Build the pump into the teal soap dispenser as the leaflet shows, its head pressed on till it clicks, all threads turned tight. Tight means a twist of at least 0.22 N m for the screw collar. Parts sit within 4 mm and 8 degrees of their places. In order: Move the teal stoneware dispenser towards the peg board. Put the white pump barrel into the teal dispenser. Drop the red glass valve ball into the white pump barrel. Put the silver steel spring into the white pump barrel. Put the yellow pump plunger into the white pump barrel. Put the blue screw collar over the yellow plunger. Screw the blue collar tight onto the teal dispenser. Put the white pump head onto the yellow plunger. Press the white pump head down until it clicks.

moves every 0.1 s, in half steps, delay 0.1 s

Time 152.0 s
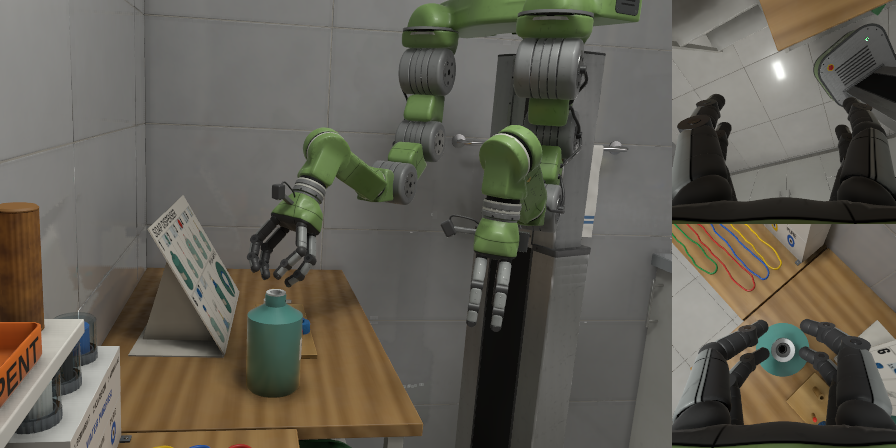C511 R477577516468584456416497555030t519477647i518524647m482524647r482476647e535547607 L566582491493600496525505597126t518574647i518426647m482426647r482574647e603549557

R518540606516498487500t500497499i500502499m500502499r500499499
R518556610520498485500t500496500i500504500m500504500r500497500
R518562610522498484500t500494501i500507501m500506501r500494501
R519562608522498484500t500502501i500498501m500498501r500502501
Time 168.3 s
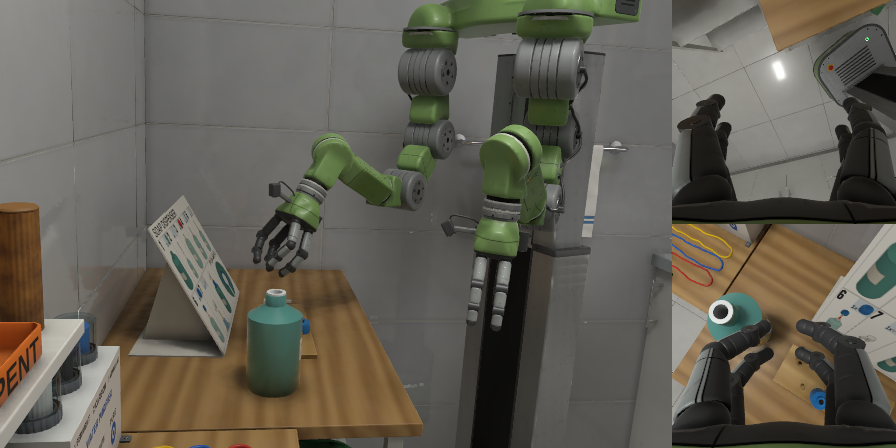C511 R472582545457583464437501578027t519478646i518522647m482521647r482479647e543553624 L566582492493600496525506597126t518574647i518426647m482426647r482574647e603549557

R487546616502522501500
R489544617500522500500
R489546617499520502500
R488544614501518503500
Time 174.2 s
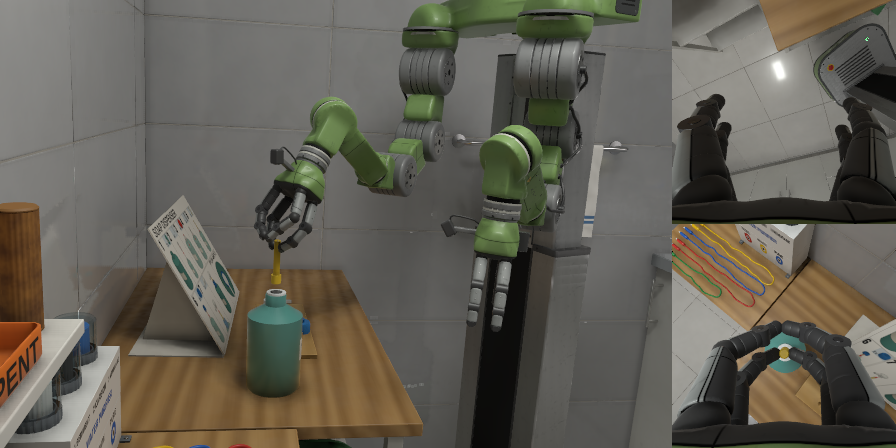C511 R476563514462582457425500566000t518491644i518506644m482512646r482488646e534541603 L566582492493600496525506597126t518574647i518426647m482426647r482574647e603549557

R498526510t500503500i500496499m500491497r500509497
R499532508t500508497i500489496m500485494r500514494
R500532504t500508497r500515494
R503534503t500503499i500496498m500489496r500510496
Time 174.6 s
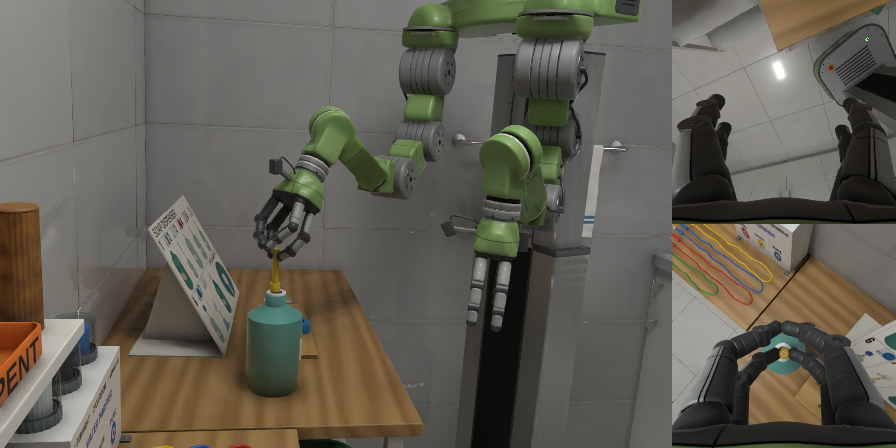C511 R475567515462582457425500566000t518492644i518504643m482511645r482489645e535543605 L566582492493600496525505597126t518574647i518426647m482426647r482574647e603549557

R503538503t500499500i500502500m500495498r500505498
R501522503t500495501i500506501m500499499r500501499
Rt500491501i500512502m500505500r500495500
Rt500489502i500515503m500509501r500491501
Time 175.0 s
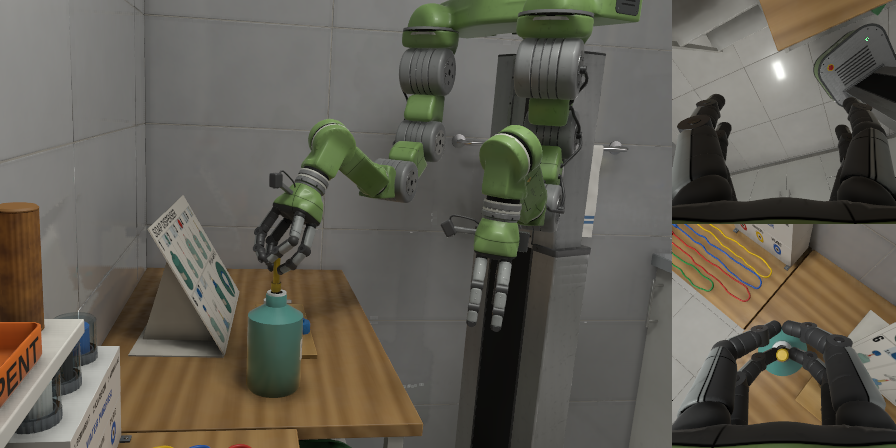C511 R476573515462582457425500566003t518489645i518507644m482512645r482488646e536545606 L566582492493600496525505597126t518574647i518426647m482426647r482574647e603549557

R501500503m500509501r500491501
R501498503t500495501
hold
Rr500499500
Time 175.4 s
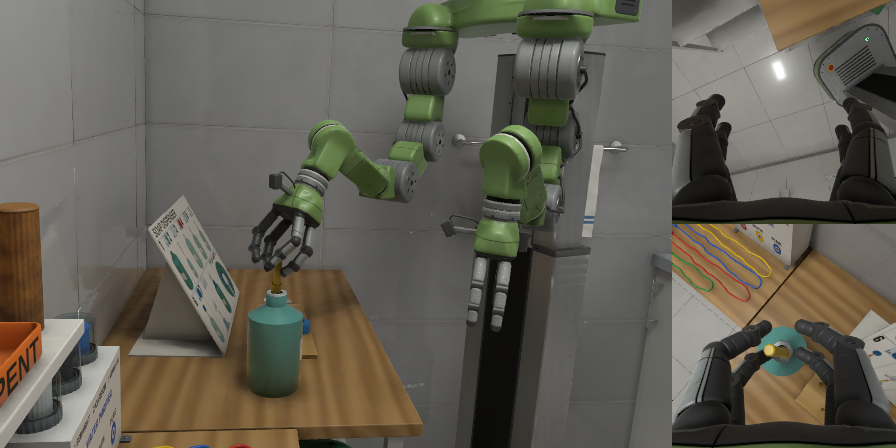C511 R476573515462582457425500566025t518479647i518520646m482521646r482479647e536546606 L566582492493600496525506597126t518574647i518426647m482426647r482574647e603549557

Ri500501500
hold
hold
hold
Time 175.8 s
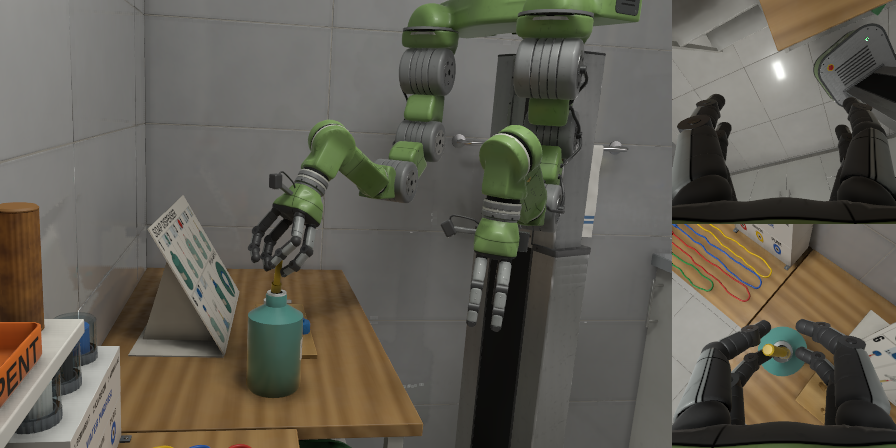C511 R476573515462582457425500566027t518478647i518521646m482522646r482478647e536545606 L566582492493600496525505597126t518574647i518426647m482426647r482574647e603549557

hold
hold
hold
hold
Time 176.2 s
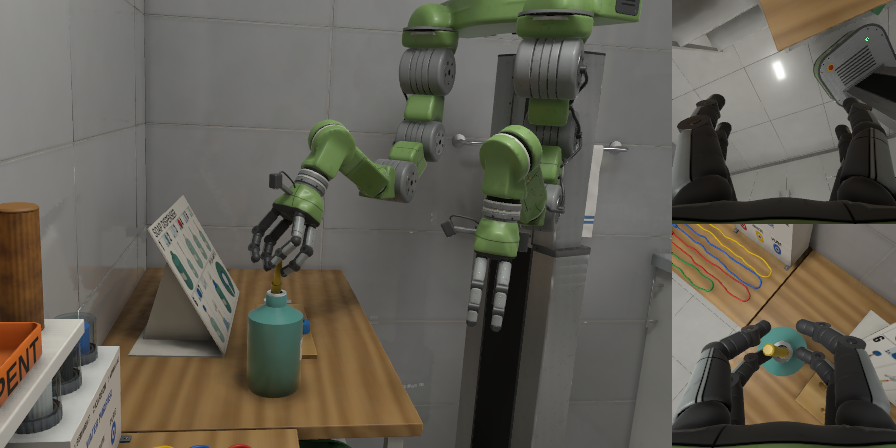C511 R476573515462582457425500566027t518478647i518521646m482522646r482478647e536545606 L566582492493600496525505597126t518574647i518426647m482426647r482574647e603549557

hold
hold
hold
hold
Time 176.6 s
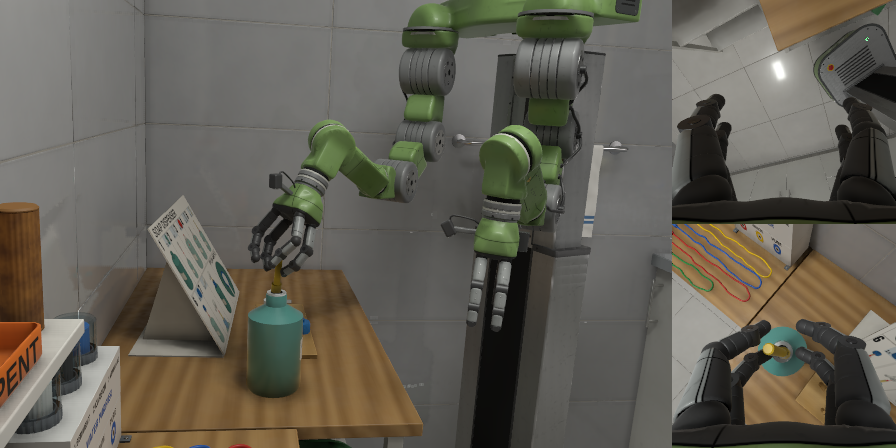C511 R476573515462582457425500566027t518478647i518521646m482522646r482478647e536545606 L566582492493600496525505597126t518574647i518426647m482426647r482574647e603549557

hold
hold
hold
hold
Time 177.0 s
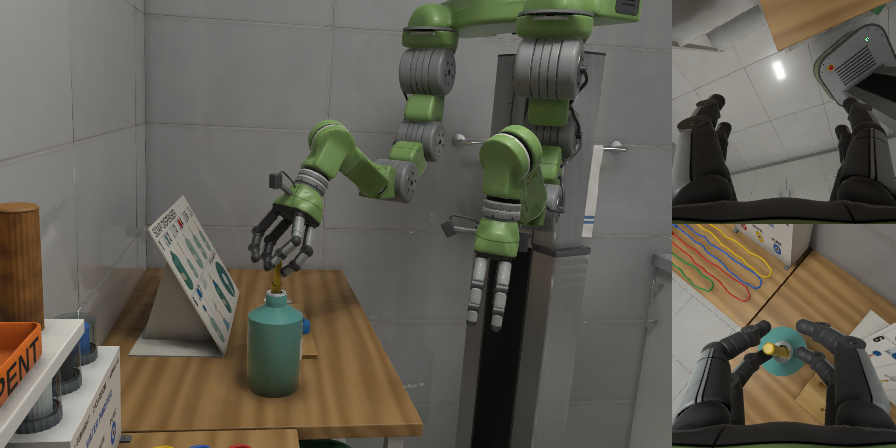C511 R476573515462582457425500566027t518478647i518521646m482522646r482478647e536545606 L566582492493600496525505597126t518574647i518426647m482426647r482574647e603549557

hold
hold
hold
hold
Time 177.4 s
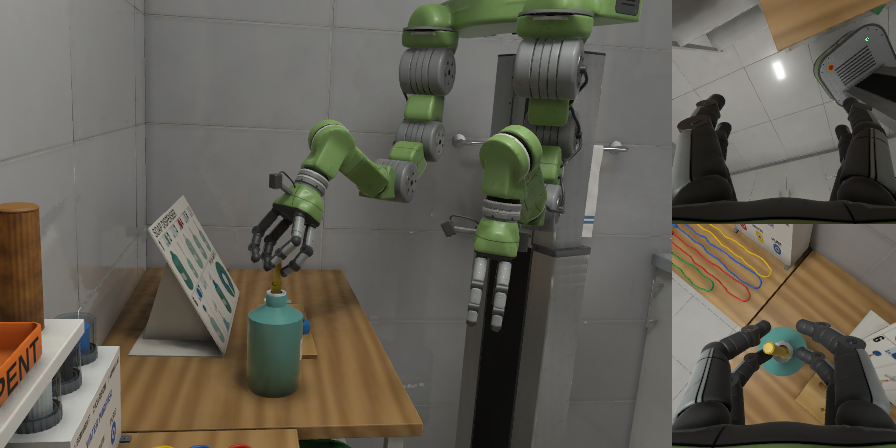C511 R476573515462582457425500566027t518478647i518521646m482522646r482478647e536545606 L566582492493600496525505597126t518574647i518426647m482426647r482574647e603549557

hold
hold
hold
hold
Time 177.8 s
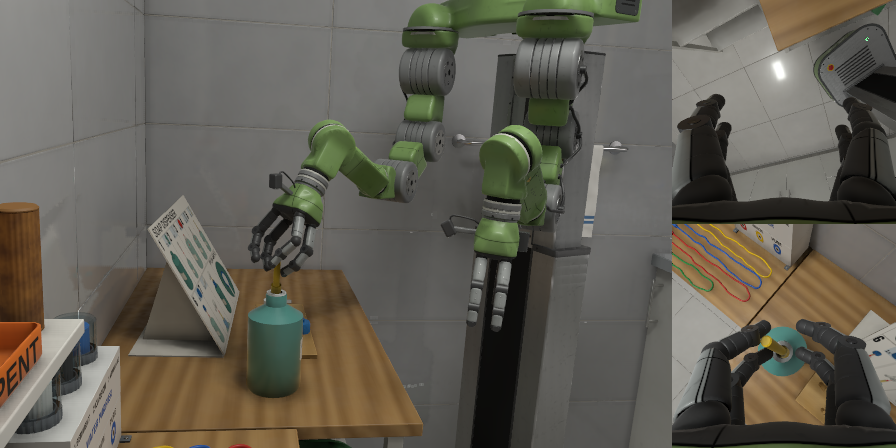C511 R476573515462582457425500566027t518478647i518521646m482522646r482478647e536545606 L566582492493600496525505597126t518574647i518426647m482426647r482574647e603549557

hold
hold
hold
hold
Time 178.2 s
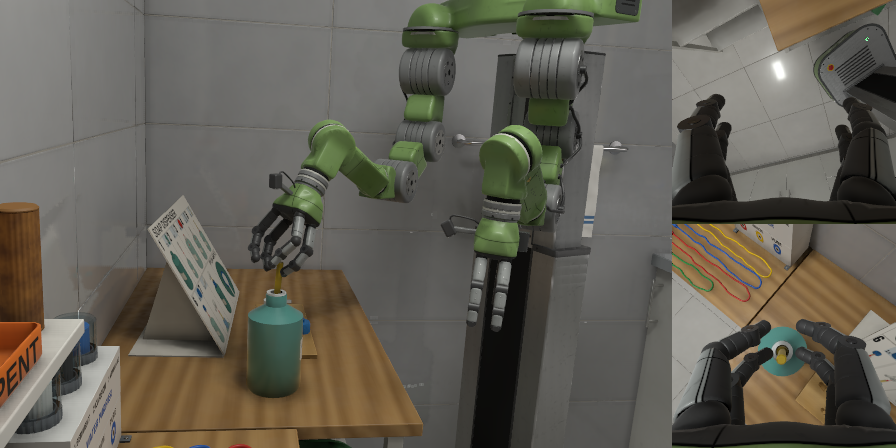C511 R476573515462582457425500566027t518478647i518521646m482522646r482478647e536545606 L566582492493600496525505597126t518574647i518426647m482426647r482574647e603549557

hold
hold
hold
hold
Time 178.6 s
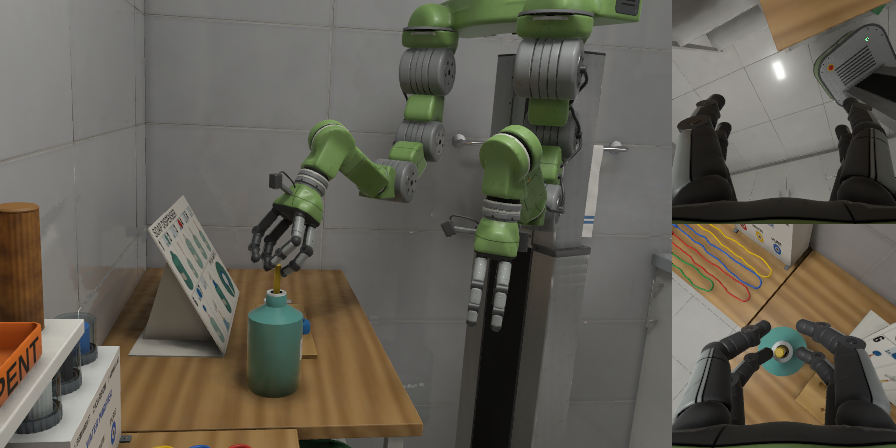C511 R476573515462582457425500566027t518478647i518521646m482522646r482478647e536545606 L566582492493600496525505597126t518574647i518426647m482426647r482574647e603549557

hold
hold
hold
R501474503t500497500i500503500m500503500r500497500 L496500505491512485500t500497500i500503500m500503500r500497500
R502454510503498499500t500492500i500509500m500508500r500492500 L490502509482528471500t500495502i500507503m500507503r500493503
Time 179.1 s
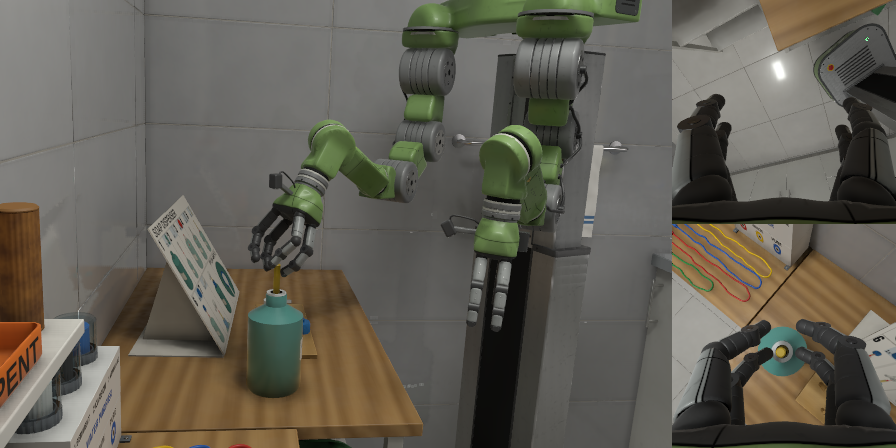C511 R476573515462582457425500566027t518478647i518521646m482522646r482478647e536545606 L566582492493600496525505597126t518574647i518426647m482426647r482574647e603549557

R506460535506498496500t500489500i500511500m500511500r500489500 L480506515474548458500t500479505i500532506m500532506r500468506e511502500
R501498503500500500500 L501498503500500500500t500498499i500502499m500502499r500498499
Lt500486502i500522503m500522503r500478503
Lt500470500i500544495m500544495r500456495
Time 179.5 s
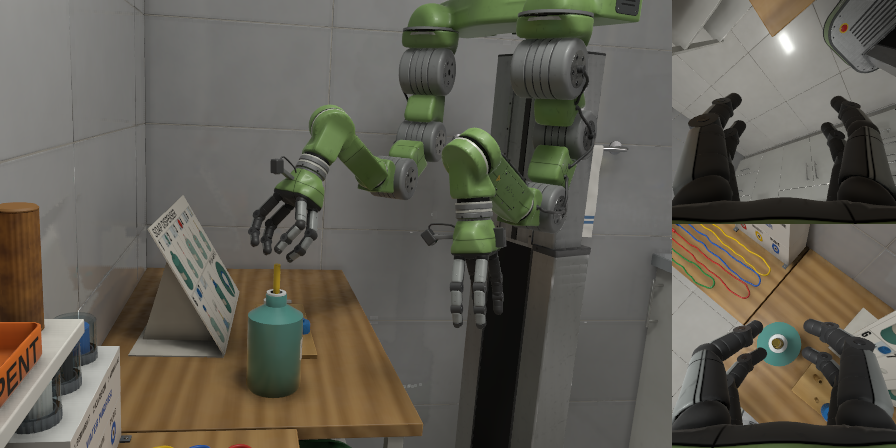C511 R476568518463583458425500566047t518468647i518531647m482531646r482469647e535544606 L564583493508599487541509591099t518560650i518445651m482445651r482555651e604549557

Lt500452495i500567484m500567484r500433484
Li500553483m500553483r500447483
Lt500534497i500454500m500454500r500546500
Lt500526502i500457507m500463504r500537504
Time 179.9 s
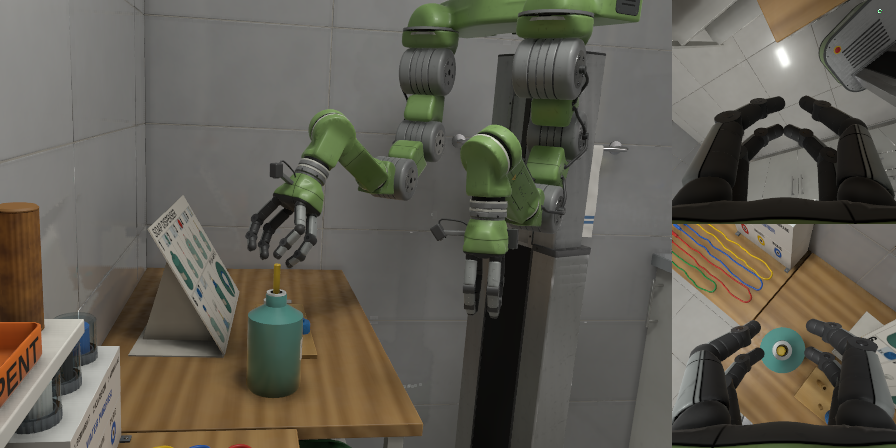C511 R476569516463582457425500566050t518467647i518533647m482533646r482467647e535544606 L565582492503600491534508594003t518519646i518500640m482495643r482505643e603549557

Lt500522499i500457503m500463501r500537501
Lt500505497i500482496m500483496r500517496
Lt500512498i500482498m500483498r500517498
Lt500516499i500481499m500482499r500518499
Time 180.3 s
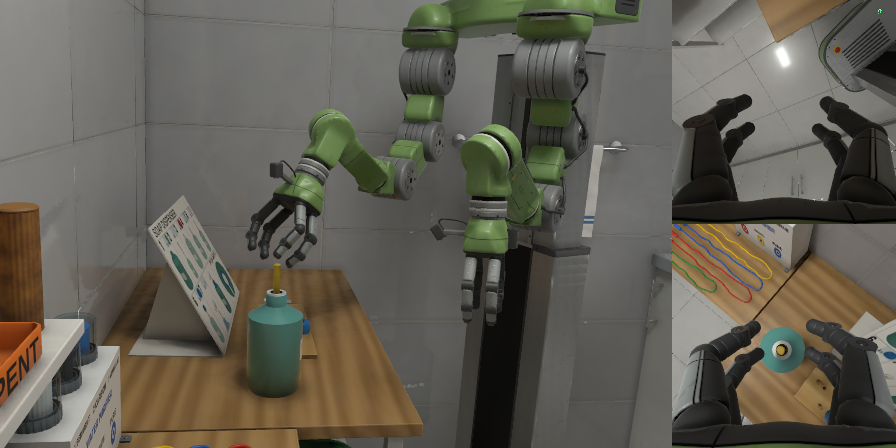C511 R476569516463582457425500566050t518467647i518533647m482533646r482467647e535544606 L565582492503600490534508594079t518549647i518454647m482453647r482547647e603549557

Lt500516500i500483500m500483500r500517500
hold
hold
hold
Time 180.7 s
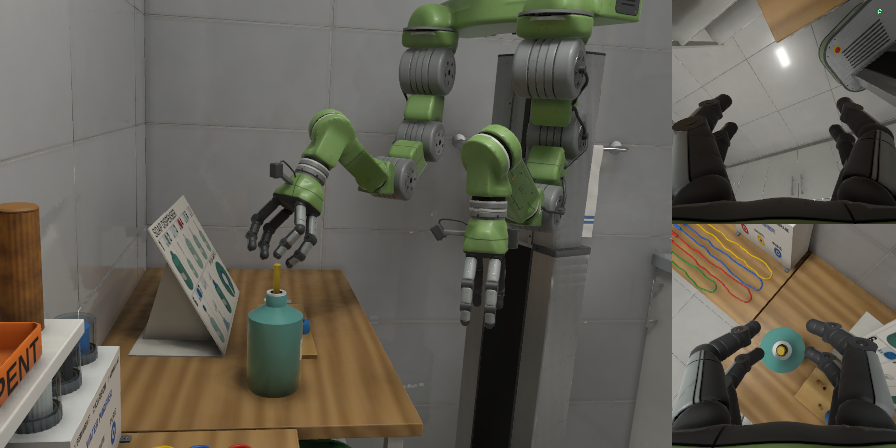C511 R476569516463582457425500566050t518467647i518533647m482533646r482467647e535544606 L565582492503600491534508594120t518568647i518432647m482432647r482568647e603549557

hold
R501476507e500502500 L493500480491516490500e494494489
R503460514503498497500 L487502455484536478500
R505480544509496493500 L472506440476558464500
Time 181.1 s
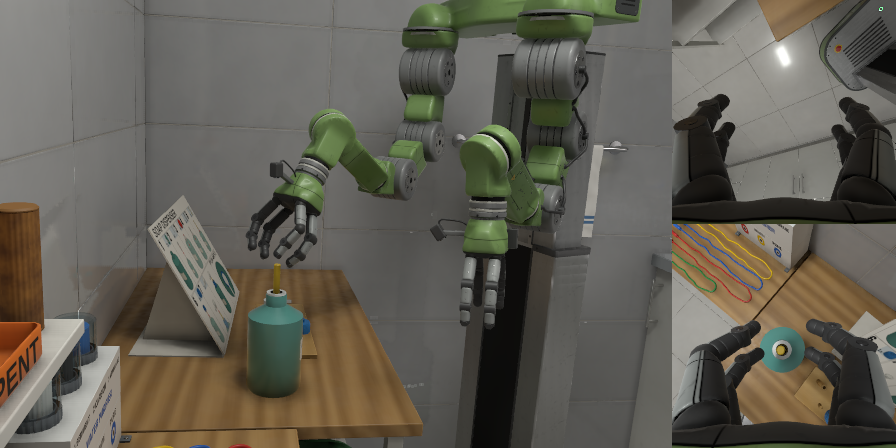C511 R476567516463582457425500566050t518467647i518533647m482533646r482467647e535544605 L565582490505599488538509592123t518570647i518431647m482431647r482569647e603549556

R511522576515496491500 L461512435475574452500
R513556595520494489500 L454516445476584444500
R514568600523492486500 L455518463480586439500
R514574600527490483500 L458522482484586436500
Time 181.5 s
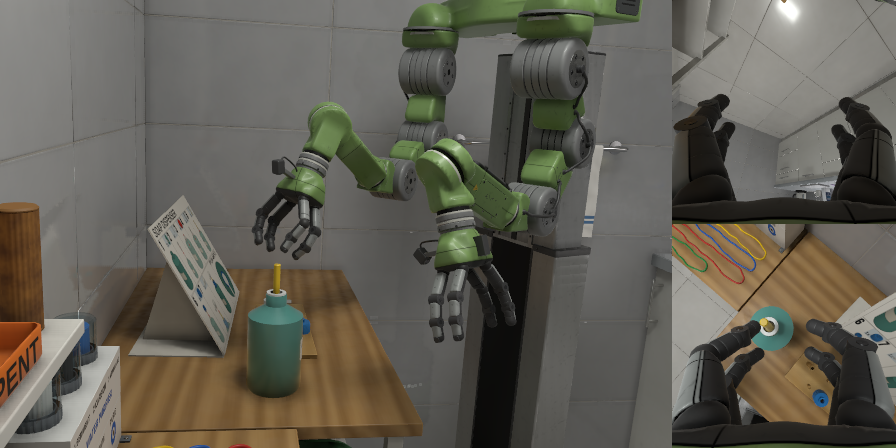C511 R478570529469588464423498563050t518467647i518533647m482533646r482467647e536545611 L558585476524591466579502562123t518570647i518431647m482431647r482569647e597549549

R516574599528490481500 L460526491487584435500
R515576596528490481500 L465530500487582434500
R513576595526490481500 L466530507488580432500
R513576595526490481500e510500533 L467530516489580430500e509510508
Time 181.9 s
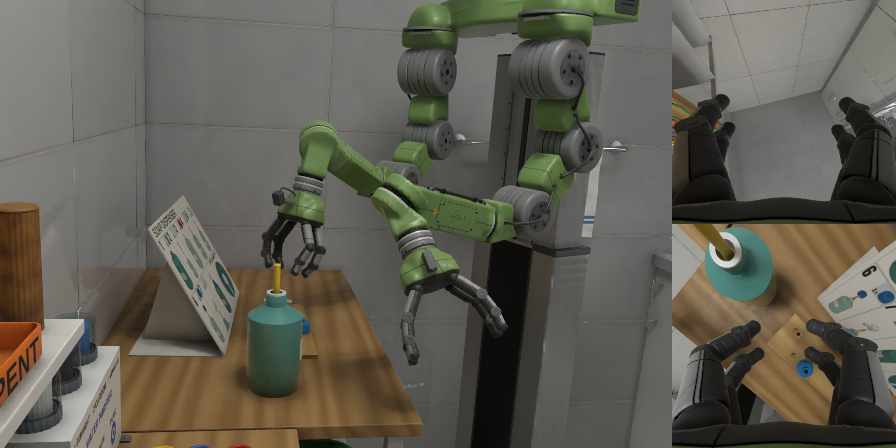C511 R481585549482596479418497557050t518467647i518533647m482533646r482467647e538548620 L550590473535572440592463509123t518570647i518431647m482431647r482569647e595551550

R515574596523490482500 L467530521489578430500
R516572594520492485500 L467532525489578430500
R514568589516494487500 L468532530488576427500
R512554573512496492500 L463528536485576428500
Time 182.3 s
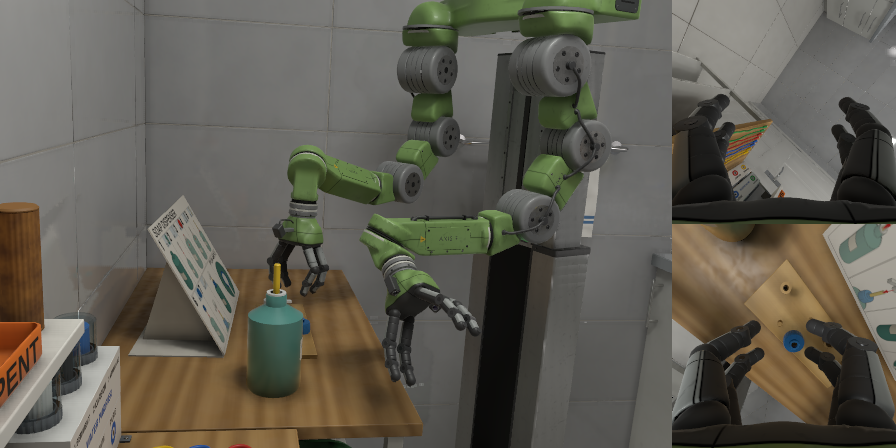C511 R484601569496600494414500551050t518467647i518533647m482533646r482467647e541549627 L542596476525550417554422470123t518570647i518431647m482431647r482569647e599553553

R510542552 L461528540483576429500
R505522528503498499500 L459528545480576430500
R502506510 L456528551476574429500
L450526559474574430500
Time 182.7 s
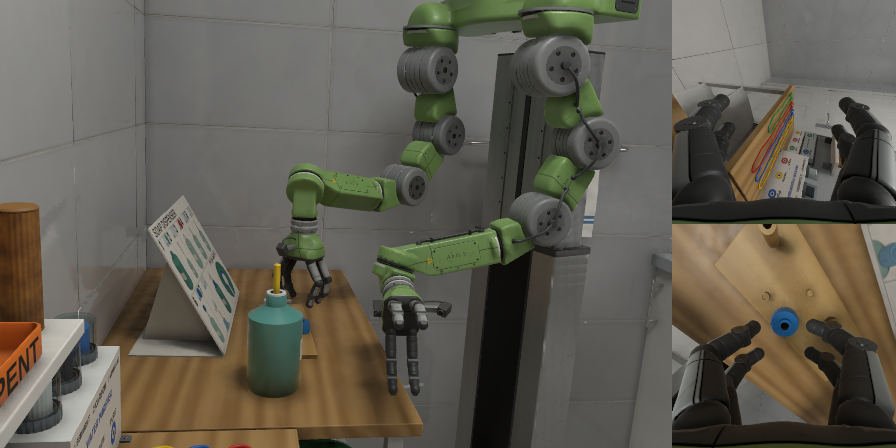C511 R486610581500600499413500549050t518467647i518533647m482533646r482467647e544551632 L533601483498532405489406468123t518570647i518431647m482431647r482569647e606554554

L448524565470574433500
L444522574465576435500
L444518580461576435500
L442516588456574440500
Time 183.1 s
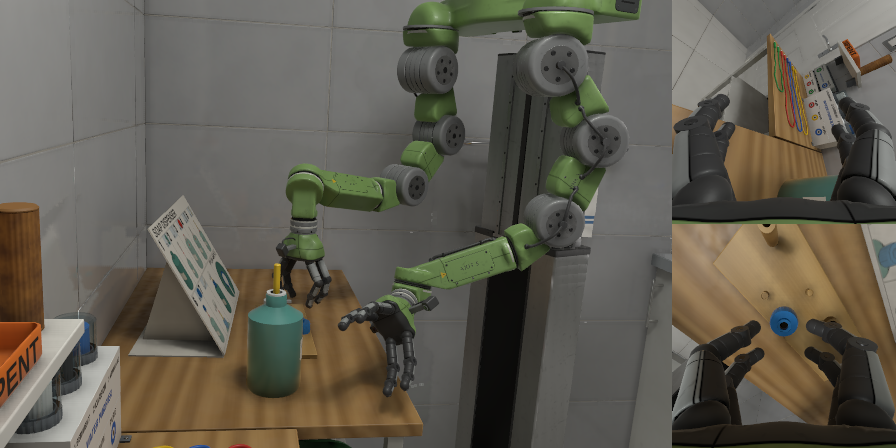C511 R486610581500600500413500549050t518467647i518533647m482533646r482467647e544551632 L521606497461522411437423509122t518570647i518431647m482431647r482569647e612554553

L442512593453574443500
L445512596447572447500
L451508594446568453500
L462506577453556462500
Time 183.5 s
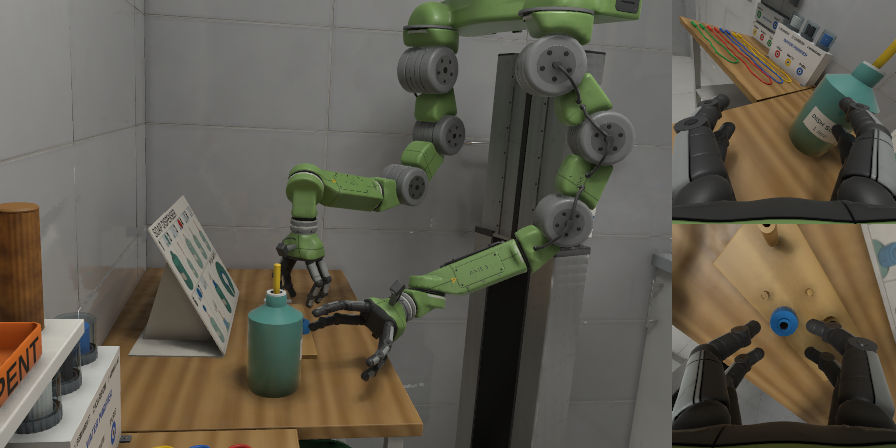C511 R486610581500600500413500549050t518467647i518533647m482533646r482467647e544551632 L508609517428519433431467565122t518570647i518431647m482431647r482569647e616554552

L474504554464540473500
L487500529480522485500
L495498511
hold
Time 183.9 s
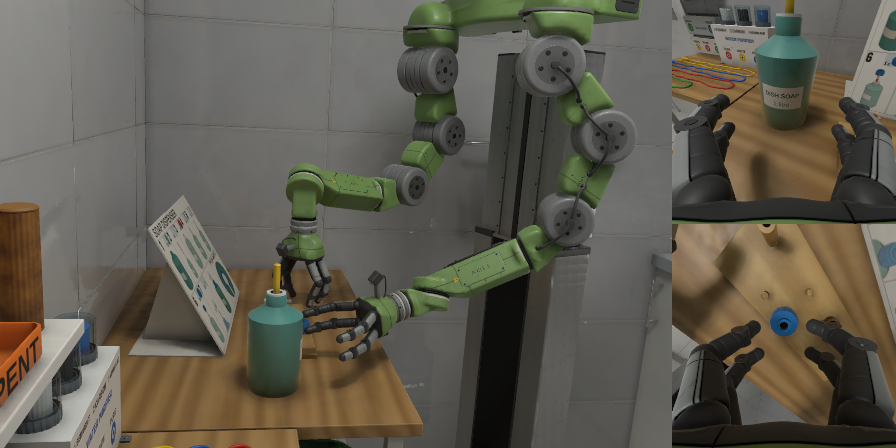C511 R486610581500600500413500549050t518467647i518533647m482533646r482467647e544551632 L501611529415521452451501587122t518570647i518431647m482431647r482569647e617553551

hold
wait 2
L502496501
hold
L502496501
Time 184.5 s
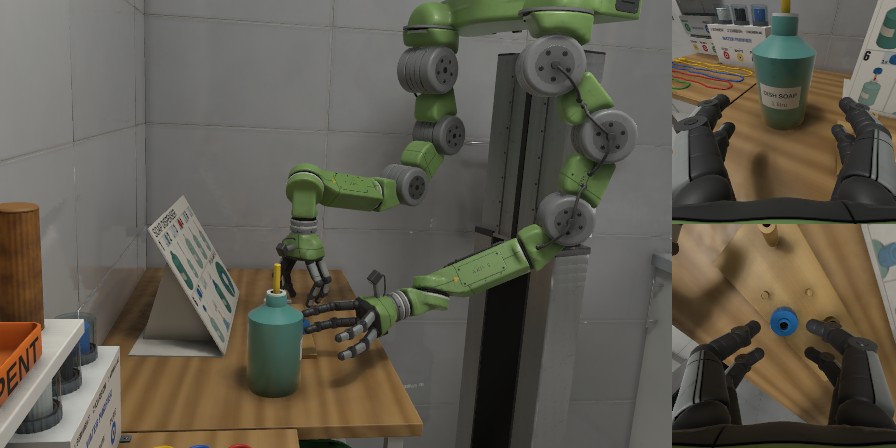C511 R486610581500600500413500549050t518467647i518533647m482533646r482467647e544551632 L501611530414521453452500587122t518570647i518431647m482431647r482569647e617553551

hold
hold
hold
R502518501
R501540503
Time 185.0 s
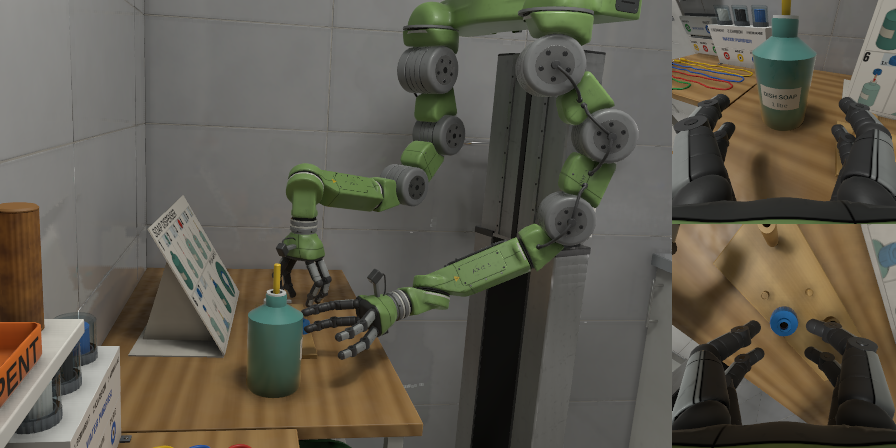C511 R486610581500600500413500549050t518467647i518533647m482533646r482467647e544551632 L501610529414521453452500587122t518570647i518431647m482431647r482569647e617553551

R501558503
R502564501t500503500i500497500m500498500r500503500
R502554501t500509500i500492500m500492500r500508500
R502538501t500512500i500489500m500488500r500512500
